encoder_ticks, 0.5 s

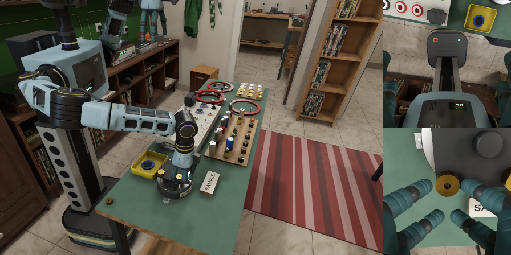R joints 101 36 -117 64 -73 76 126, 590 -284 106, 0 0 -100, 21 98 0, 28, tips 18 -22 130, 19 22 131, -19 11 127, -19 -11 127. L joints 154 -6 -128 47 -18 111 -46, 412 0 510, 0 0 -100, 0 -100 0, 112, tips 19 66 131, 19 -66 131, -19 -66 131, -19 66 131. Torso joints 675. Base. Camera 702 -811 680, -14 82 -56, 98 19 3
3194,2461,721,2779,1217,2908,3483,28,18,-22,130,19,22,131,-19,11,127,-19,-11,127,3799,1979,597,2583,1839,3310,1524,112,19,66,131,19,-66,131,-19,-66,131,-19,66,131,675,0,0,2048

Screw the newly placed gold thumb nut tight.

3170,2471,779,2828,1164,2927,2739,7,18,-17,131,19,17,131,-19,16,131,-19,-16,131,3799,1979,597,2582,1839,3310,1524,112,19,66,131,19,-66,131,-19,-66,131,-19,66,131,675,0,0,2048
